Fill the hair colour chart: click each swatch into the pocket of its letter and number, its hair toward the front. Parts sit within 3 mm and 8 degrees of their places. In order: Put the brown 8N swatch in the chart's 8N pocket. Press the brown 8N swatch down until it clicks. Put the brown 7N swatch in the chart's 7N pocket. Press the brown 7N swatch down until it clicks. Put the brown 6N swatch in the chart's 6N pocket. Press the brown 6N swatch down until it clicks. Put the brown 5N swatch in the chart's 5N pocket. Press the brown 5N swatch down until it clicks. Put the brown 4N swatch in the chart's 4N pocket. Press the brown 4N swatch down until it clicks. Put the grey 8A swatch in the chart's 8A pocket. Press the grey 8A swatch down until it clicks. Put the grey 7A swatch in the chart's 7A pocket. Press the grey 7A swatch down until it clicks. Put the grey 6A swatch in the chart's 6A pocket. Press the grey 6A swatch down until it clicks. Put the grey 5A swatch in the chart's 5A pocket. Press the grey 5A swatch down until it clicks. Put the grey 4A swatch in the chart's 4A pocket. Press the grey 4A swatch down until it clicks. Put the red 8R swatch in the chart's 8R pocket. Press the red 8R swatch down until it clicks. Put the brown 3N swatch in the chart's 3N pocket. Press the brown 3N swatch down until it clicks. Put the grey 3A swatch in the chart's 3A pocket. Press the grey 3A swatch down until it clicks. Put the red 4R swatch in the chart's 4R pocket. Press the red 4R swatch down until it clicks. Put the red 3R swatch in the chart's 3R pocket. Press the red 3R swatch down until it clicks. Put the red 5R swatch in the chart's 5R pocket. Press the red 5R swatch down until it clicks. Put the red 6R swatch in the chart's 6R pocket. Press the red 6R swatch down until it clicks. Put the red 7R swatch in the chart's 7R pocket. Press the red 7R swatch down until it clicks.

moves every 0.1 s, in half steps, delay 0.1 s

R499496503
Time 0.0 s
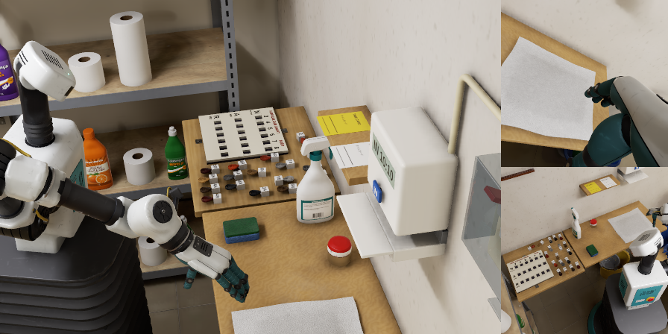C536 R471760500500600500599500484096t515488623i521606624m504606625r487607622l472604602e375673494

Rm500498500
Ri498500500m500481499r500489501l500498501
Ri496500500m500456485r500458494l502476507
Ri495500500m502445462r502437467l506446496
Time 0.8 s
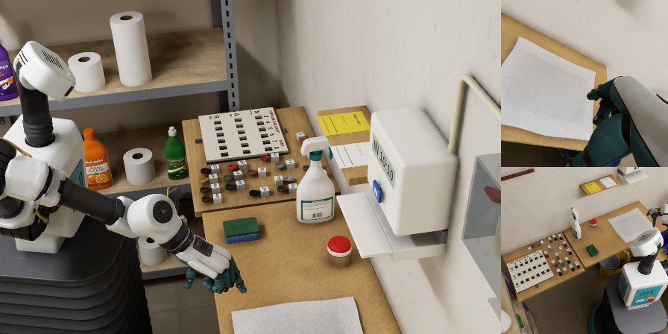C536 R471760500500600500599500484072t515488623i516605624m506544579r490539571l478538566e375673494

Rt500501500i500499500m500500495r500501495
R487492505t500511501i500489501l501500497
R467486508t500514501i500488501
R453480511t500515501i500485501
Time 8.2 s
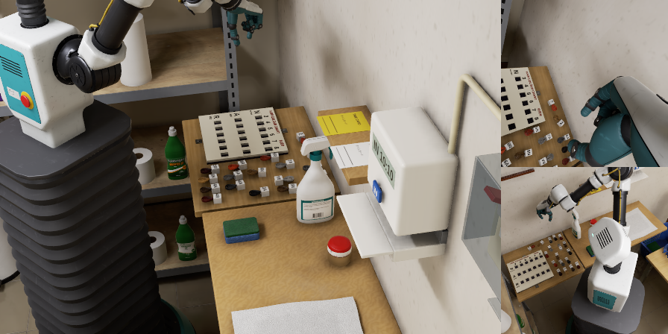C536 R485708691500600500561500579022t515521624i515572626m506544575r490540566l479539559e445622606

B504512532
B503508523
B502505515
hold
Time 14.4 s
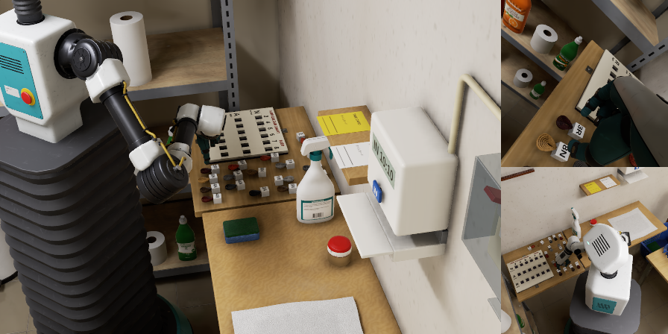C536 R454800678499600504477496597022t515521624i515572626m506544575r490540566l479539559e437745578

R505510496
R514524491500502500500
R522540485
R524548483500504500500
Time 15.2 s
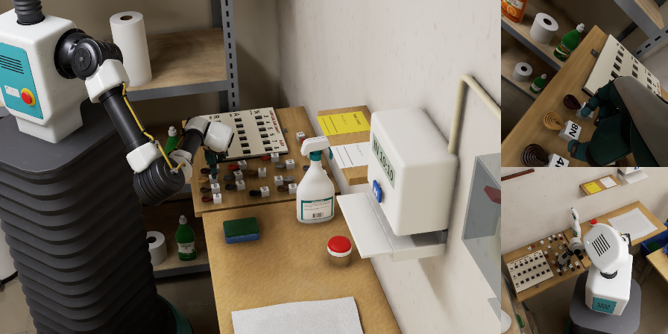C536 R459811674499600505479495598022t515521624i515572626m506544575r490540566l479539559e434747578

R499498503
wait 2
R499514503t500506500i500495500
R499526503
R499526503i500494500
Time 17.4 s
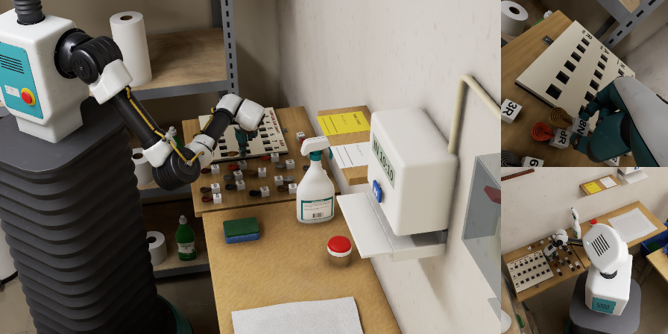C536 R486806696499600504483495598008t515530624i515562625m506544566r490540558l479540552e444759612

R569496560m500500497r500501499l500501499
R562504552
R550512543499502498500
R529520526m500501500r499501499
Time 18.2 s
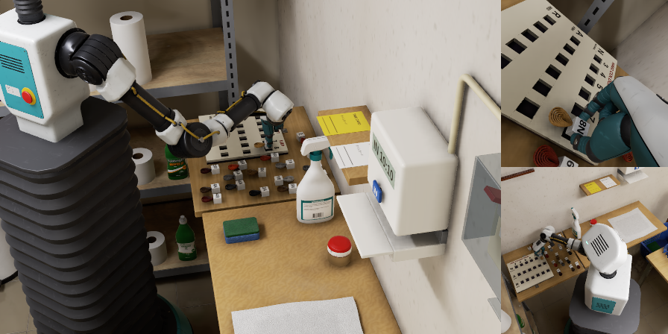C536 R503811710499600504485496599008t515530624i515562625m507545563r490542556l478542551e448757634

hold
hold
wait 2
R497494497
hold
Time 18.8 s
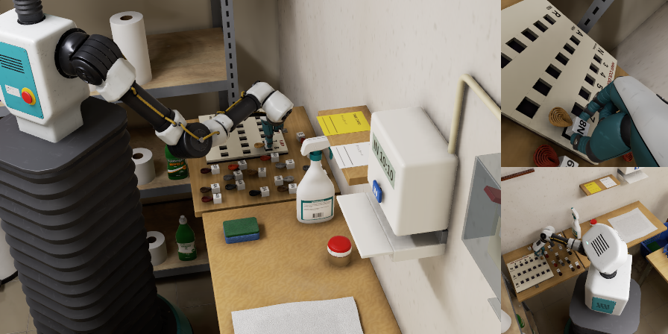C536 R503811710499600504485496599008t515530624i515562625m507545563r490542556l478542551e448757634

hold
hold
R500504500499500503500
R500510500495500504500
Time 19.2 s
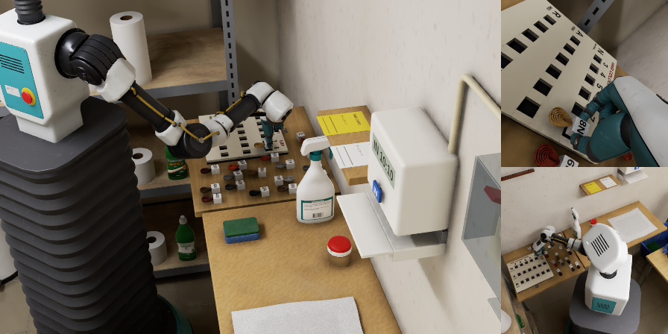C536 R503811710498600504486496599008t515530624i515562625m507545563r490542556l478542551e448757634

R498514501
R498512501
R497508499500500500500
hold
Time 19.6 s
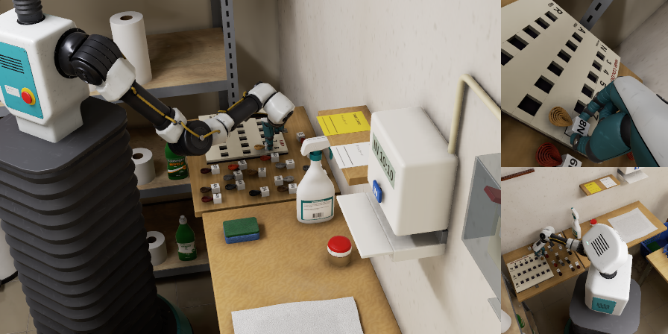C536 R503813710497600502485498599008t515530624i515562625m507545563r490542556l478542551e448756637

hold
hold
hold
R497496499t500507498i501493498
R499496498t500499500i500499500
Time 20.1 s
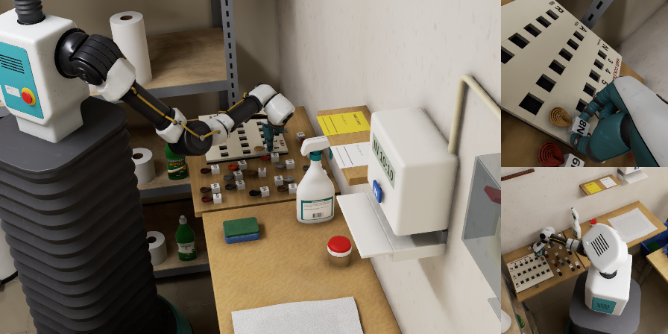C536 R503814710497600502485498599008t515530624i515562625m507545563r490542556l478542551e448756637

Rt500498500i500502500
R499498498t500496500i500504500
Rt500495500i500506500m500500502r500499502l500499501
R497492499m500501504r501497503l500500503
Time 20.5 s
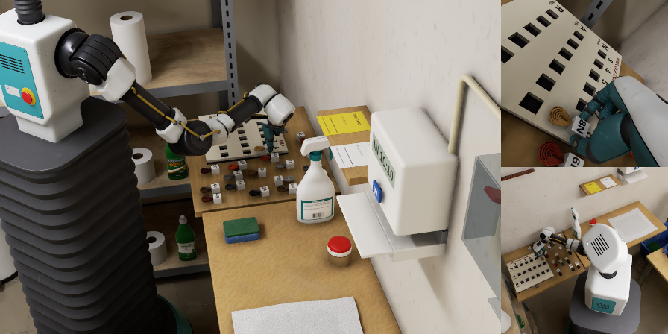C536 R503814709497600502485498599015t515526624i515566625m507545563r490542556l478541551e448756637

R496472500t500498500m500498508r500499506l500499503
R494456502m500498508l501498506
R492464520501500497500m500498505r500500503
R490486538503500497500m500500502r500500502l500500503
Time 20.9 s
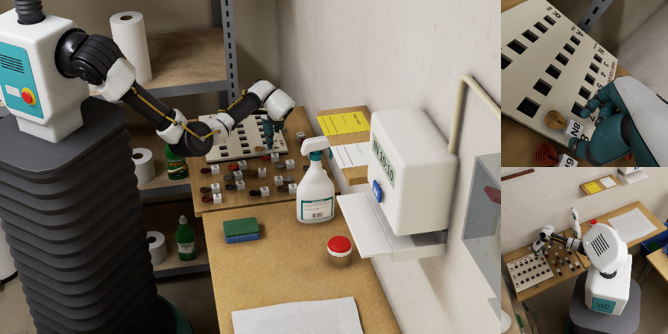C536 R503809710498600502486497599017t515524624i515569626m507543572r490540562l479539557e449756636

R491504533503500497500m500500502r500500502l500500502
R495514515503500497500r500500502
R497526499r500500502
R497534491r500500502
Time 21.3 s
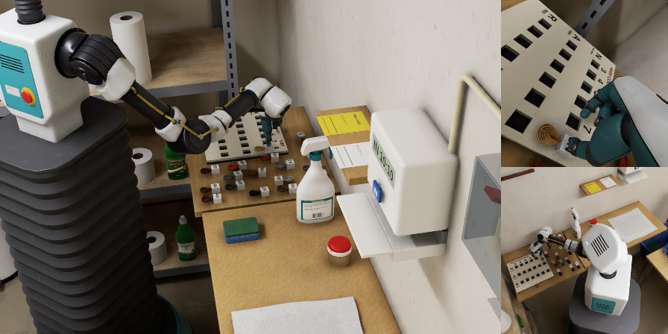C536 R502811715500600504485496599017t516524624i515570626m507543574r490540565l478539559e447757639

R497532491
Rt498499501
R495528498t498497501
Rt497496502
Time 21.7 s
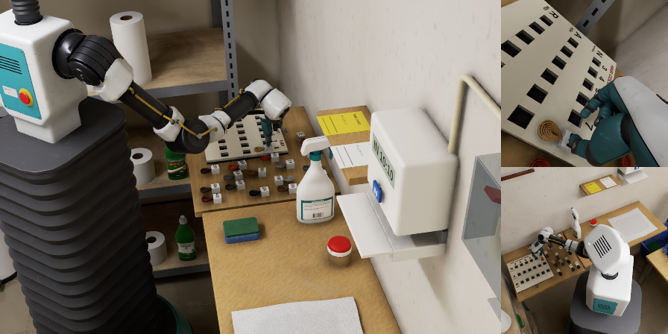C536 R502811714500600504486496599014t517528623i515570626m507543574r490540566l478539559e447756640

Rt497495502
R494516500t497491502i500503500
R495496504t496489502
R501482504503504501500t497488501
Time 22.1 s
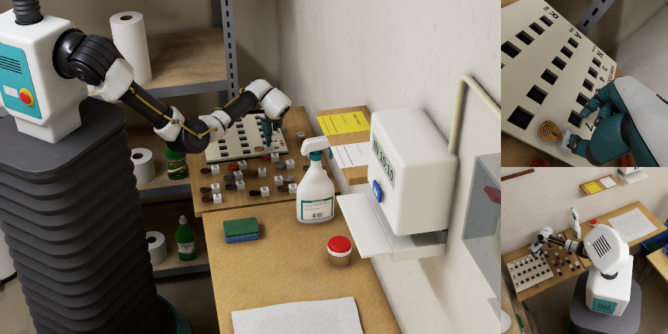C536 R502811715500600503485497599017t515525624i515572626m507543574r490540566l478539559e447757640

R509478497502512499500
R522480490502524495500t501500500
R534486481502538493500t502504500
R549492476499552492500
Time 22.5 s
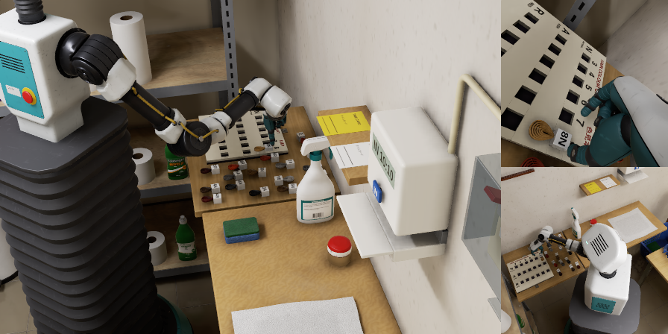C536 R507808713502600504501496600025t514518625i515572626m507543574r490540566l478539559e447758636

R561496474498562490500t501503499
R568498471498568490500
R570498470496570489500
R570498470494572489500
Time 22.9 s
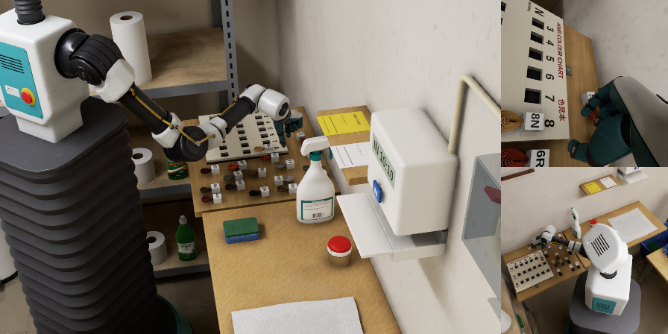C536 R521808707509600500545496589022t515521624i515572626m507543574r490540566l478539559e445759634

R569496473494572489500
R564496477493564492500
R553502481493554494500
R537508484494538496500
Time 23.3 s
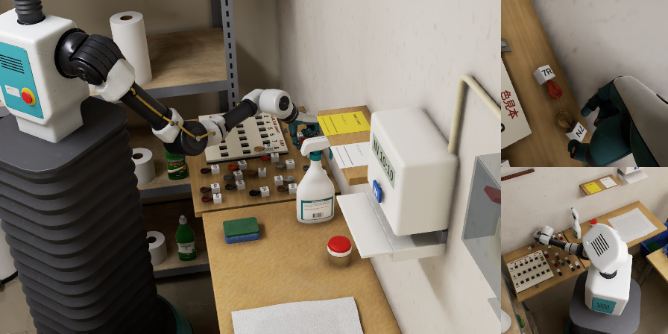C536 R534808702512599491579496561022t515521624i515572626m507543574r490540566l478539559e445757643

R518514491497520497500
R505510496497508497500
hold
hold
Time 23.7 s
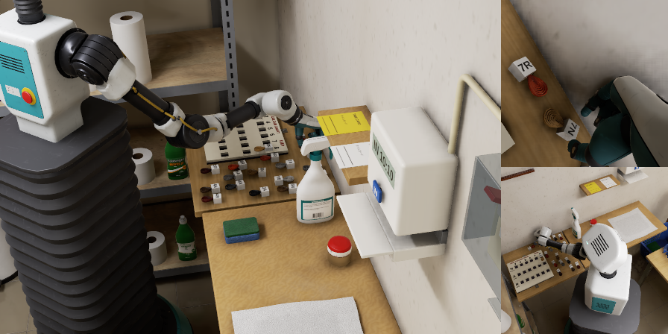C536 R537811700513598487584496554022t515521624i515572626m507543574r490540566l478539559e446756646

hold
hold
R498512501500502500500t500504500i500495500
R496524501
R496526500500502500500i500494500
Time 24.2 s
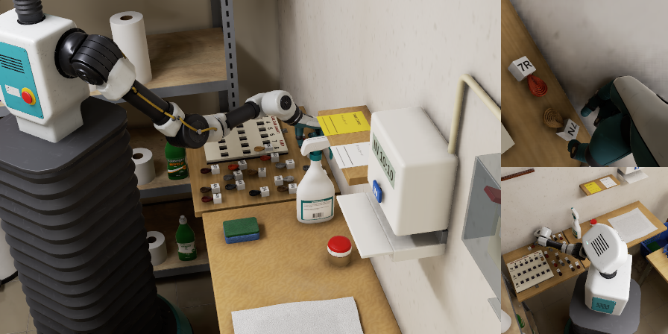C536 R537813700513598487585496553019t515523624i515570626m507543574r490540566l478539559e445756647

R496516500t500503500i500494500
Rt500503500i500494500
Rt500503500i500494500
Rt500504500i501494500
